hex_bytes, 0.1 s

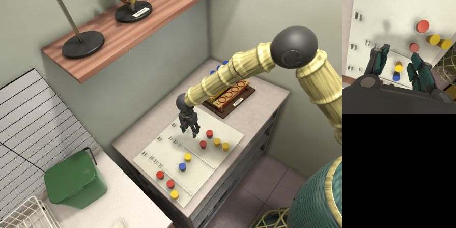R -53 962 649, 1 100 0, 82 0 -57, 56. Base. Camera 1123, -13 77 62, 99 16 0

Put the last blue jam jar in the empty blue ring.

6D784283F8008008007EF800800800
